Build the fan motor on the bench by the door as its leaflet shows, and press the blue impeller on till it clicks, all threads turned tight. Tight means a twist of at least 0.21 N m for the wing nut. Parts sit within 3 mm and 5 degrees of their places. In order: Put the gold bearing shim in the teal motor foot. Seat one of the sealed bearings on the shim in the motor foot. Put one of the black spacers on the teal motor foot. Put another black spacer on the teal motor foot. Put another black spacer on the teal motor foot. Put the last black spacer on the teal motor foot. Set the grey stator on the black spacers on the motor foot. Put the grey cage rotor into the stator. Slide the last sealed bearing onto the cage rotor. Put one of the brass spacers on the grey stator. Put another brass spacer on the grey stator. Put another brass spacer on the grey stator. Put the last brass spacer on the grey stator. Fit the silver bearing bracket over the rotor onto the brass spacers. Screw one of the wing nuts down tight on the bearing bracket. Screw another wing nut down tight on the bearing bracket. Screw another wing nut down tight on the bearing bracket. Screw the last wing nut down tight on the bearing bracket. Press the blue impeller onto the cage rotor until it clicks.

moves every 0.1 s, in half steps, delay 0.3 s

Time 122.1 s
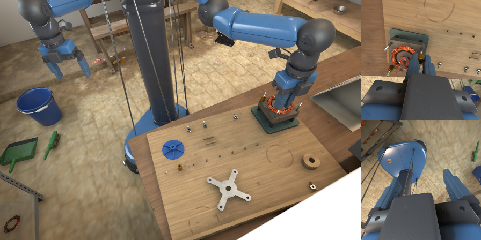C552 R400620400500600500400500499094e415569478 L575630359500600500404500472013e525579421

L500534500
L500524500
L500512500
hold
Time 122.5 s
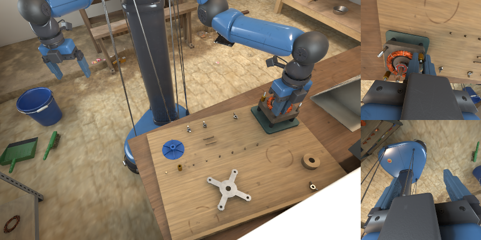C552 R400620400500600500400500499094e415569478 L574638359500600500404500472013e525580422

hold
L500502500500500500510
hold
hold
hold
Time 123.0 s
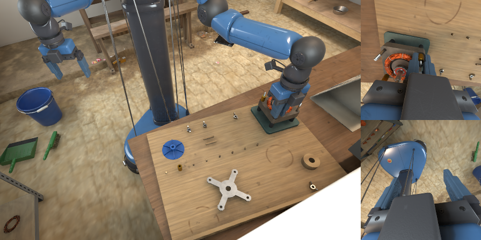C552 R400620400500600500400500499094e415569478 L575639359500600500404500472013e525580422

hold
hold
L500490500
L500474500
L489460495
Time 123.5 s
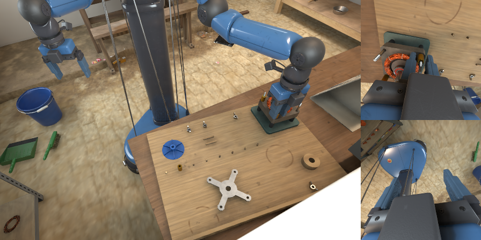C552 R400620400500600500400500499094e415569478 L575639359500600500404500472023e525580422

L468450486
L444462475500500500503
L421492464
L407514460
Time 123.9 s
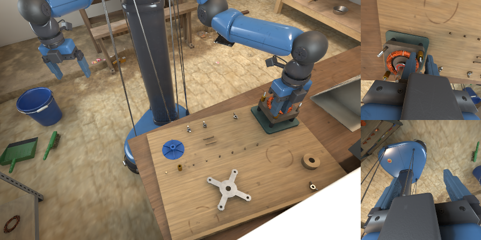C552 R400620400500600500400500499094e415569478 L573633358500600500404500472023e524580422

L403520458
L403520458
L405518459
L406518457
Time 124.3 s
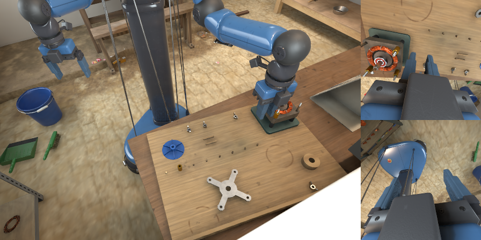C552 R400620400500600500400500499094e415569478 L555632351501600500404501472026e520580422

L404518456
L403520458
L403518458
L403518458
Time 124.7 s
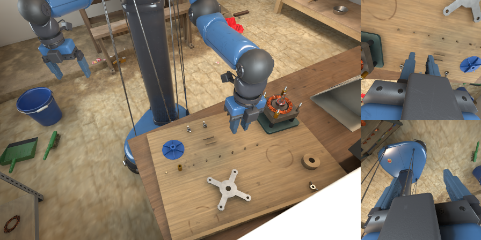C552 R400620400500600500400500499094e415569478 L534636341501600500404501472026e517580419

L404518456
L408518458
L411516460
L427514466
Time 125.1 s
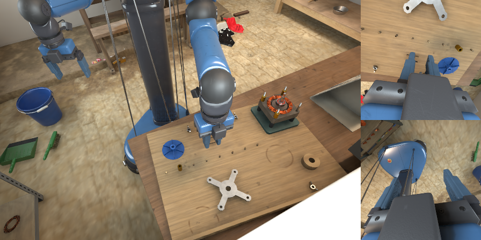C552 R400620400500600500400500499094e415569478 L513640332501600500404501472026e513578410

L449510476
L470506487
hold
hold
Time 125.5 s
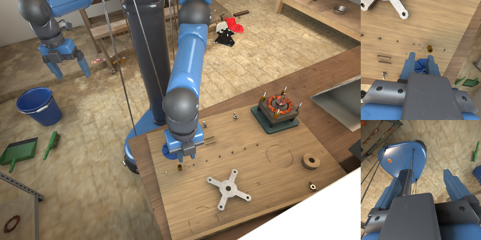C552 R400620400500600500400500499094e415569478 L495643324501600500404501472026e508575402

hold
hold
L498510499
L498524499
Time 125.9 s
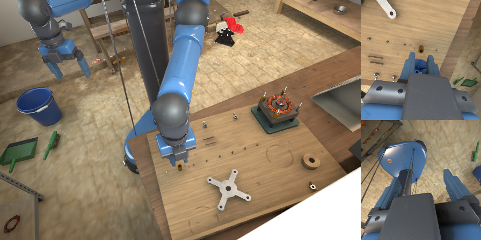C552 R400620400500600500400500499094e415569478 L493644323500600500404500472026e508574401

L501538498
L501544498
L500538500499500502500
L500526500499500502483
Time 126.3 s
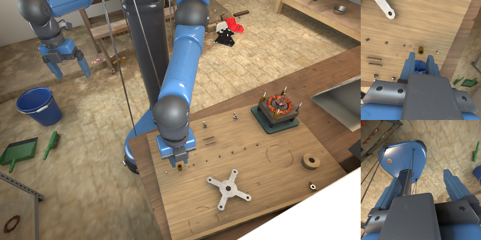C552 R400620400500600500400500499094e415569478 L493648323500600500404500472026e507574400

L500514500
hold
L500500500
hold
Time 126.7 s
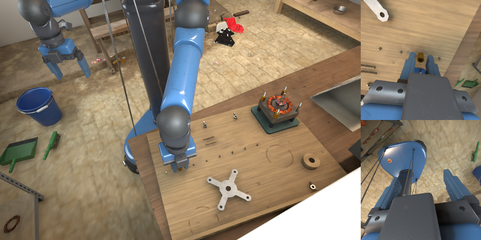C552 R400620400500600500400500499094e415569478 L493655323500600500404500472026e507573398

hold
hold
hold
L502484501500500500495
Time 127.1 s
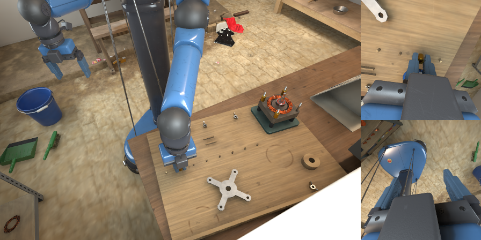C552 R400620400500600500400500499094e415569478 L493655323500600500404500472013e507573398

L505468503500500500504
L526456512
L552452523
L573460531
L587470536
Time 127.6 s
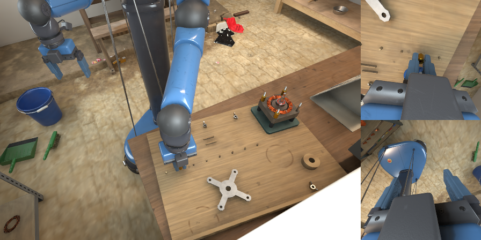C552 R400620400500600500400500499094e415569478 L494651323500600500404500472013e509575401

L593476537
L594476538
L594474538
L593474537
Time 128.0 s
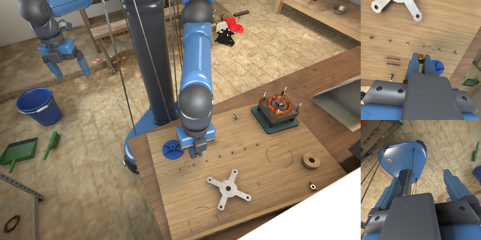C552 R400620400500600500400500499094e415569478 L510642330499600499404499472013e514578411

L592476539
L592476539
L594476538
L596474537
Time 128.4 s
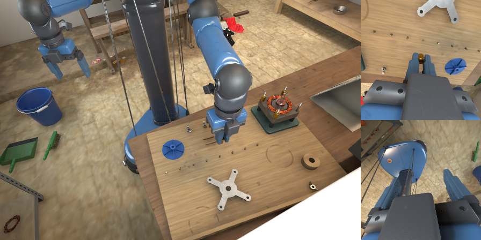C552 R400620400500600500400500499094e415569478 L531637338499600499404499472013e518580418

L593474537
L593476537
L593476537
L594478538
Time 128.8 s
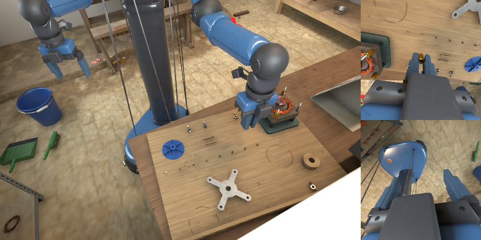C552 R400620400500600500400500499094e415569478 L551631347499600499404499472013e521580421

L596486540
L596494540
L591498536
L582500532
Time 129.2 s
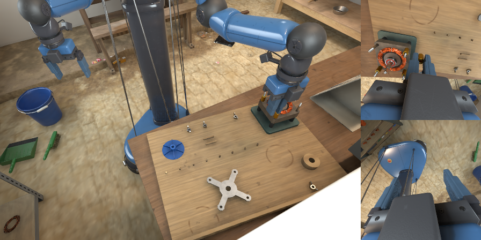C552 R400620400500600500400500499094e415569478 L572627355499600499404499472013e526579419

L563500525
L539500516
L519500508
hold
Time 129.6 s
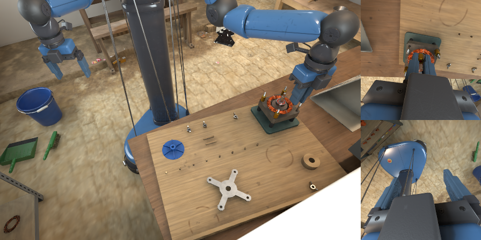C552 R400620400500600500400500499094e415569478 L590626363499600500404499472013e534577417

hold
hold
L500510500
L500520500
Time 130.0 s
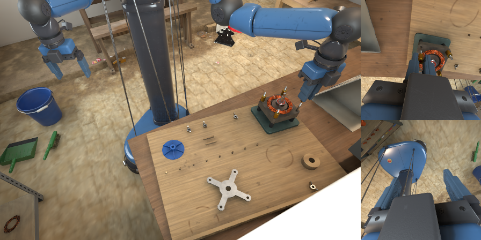C552 R400620400500600500400500499094e415569478 L594626365500600500404499472013e535577417

L500522500
L500522500
L500532500
L500540500
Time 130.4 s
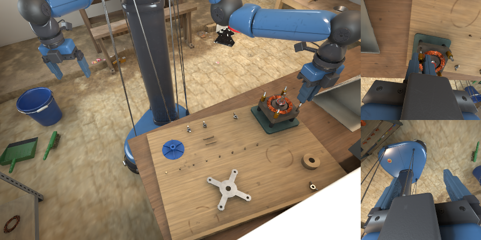C552 R400620400500600500400500499094e415569478 L594629365499600500404499472013e535577417

L500536500
L500524500
L500512500
hold
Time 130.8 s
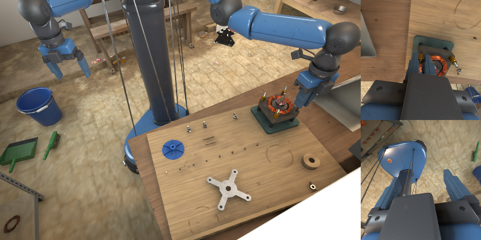C552 R400620400500600500400500499094e415569478 L594637365499600500404499472013e534577417

hold
hold
L500502500500500500510
hold
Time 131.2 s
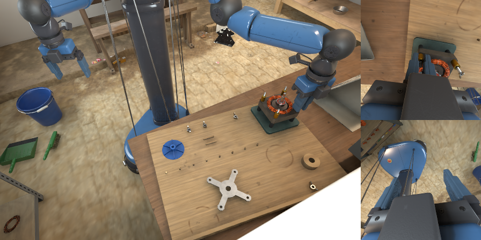C552 R400620400500600500400500499094e415569478 L594639365500600500404500472013e534577417

hold
hold
L500496500
L500482500
L497466498
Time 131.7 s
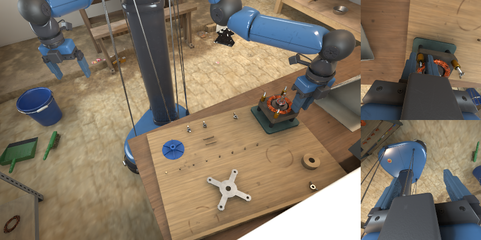C552 R400620400500600500400500499094e415569478 L594639365500600500404500472023e534577417

L483452486
L467448471500500500539
L447470450
L429496437
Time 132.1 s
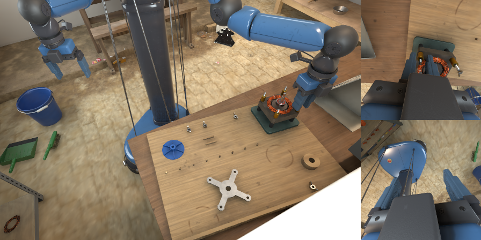C552 R400620400500600500400500499094e415569478 L593634364500600500404500472023e534577417

L424508430502500501500
L422510429
L422508429
L424508430
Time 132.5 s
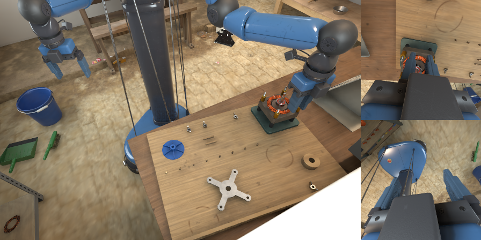C552 R400620400500600500400500499094e415569478 L581629353500600500404500472037e530577414

L425508429
L422508429
L422508429
L422508429
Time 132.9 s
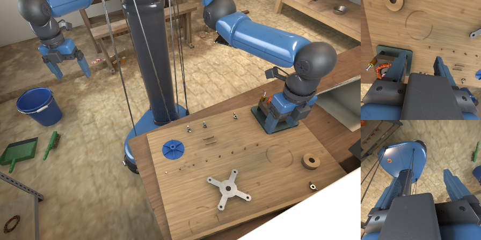C552 R400620400500600500400500499094e415569478 L564631337500600501404500472062e527576407

L422508429
L424508430
L427506433
L434504440
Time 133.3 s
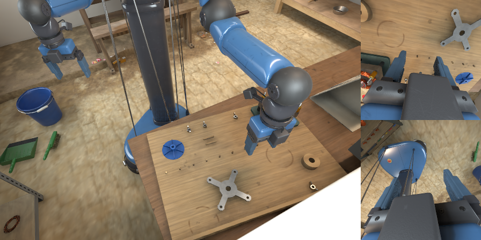C552 R400620400500600500400500499094e415569478 L546633321500600501404500472062e524572396

L450504455
L467504471
L484500487
L495498497
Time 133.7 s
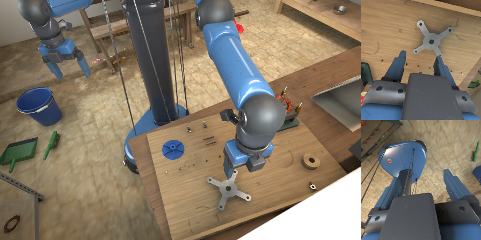C552 R400620400500600500400500499094e415569478 L531635307500600501404500472062e520566385

hold
L502500501
hold
hold
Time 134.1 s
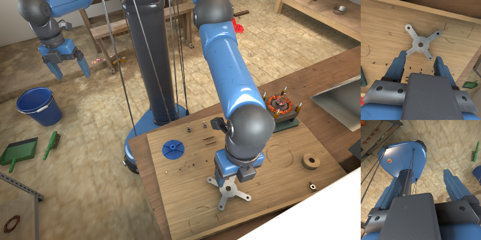C552 R400620400500600500400500499094e415569478 L528635305500600500404500472062e520565383

R500504500 L500504500
R500516500e500516500 L500516500e500516500
R500528500e500532500 L500528500e500532500
R500530500e500534500 L500530500e499536502
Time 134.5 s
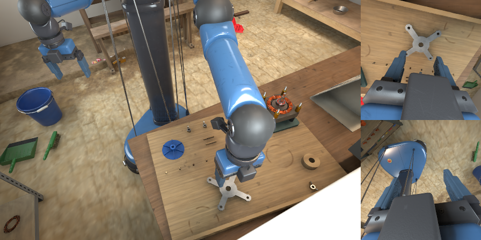C552 R400620400500600500400500499094e415569478 L528635305500600500404500472062e520565383

R500518500e500520500 L500518500e500522500
L500506500
hold
hold
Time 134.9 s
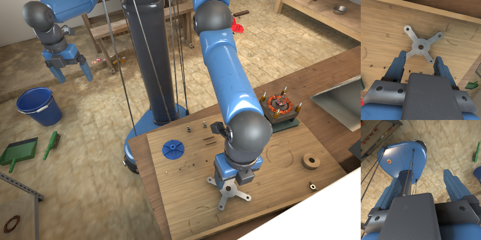C552 R400625400500600500400500499094e415575478 L528641305500600500404500472062e520571383

hold
hold
L500514500
L500532500
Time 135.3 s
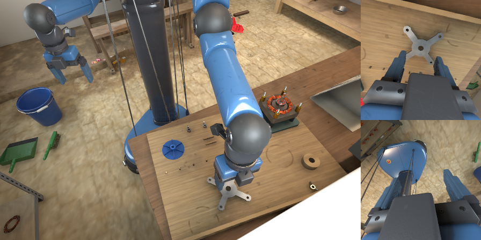C552 R400626400500600500400500499094e415575478 L528641305500600500404500472062e520571383

L499552502
L500562500
L500554500
L500536500498500499483
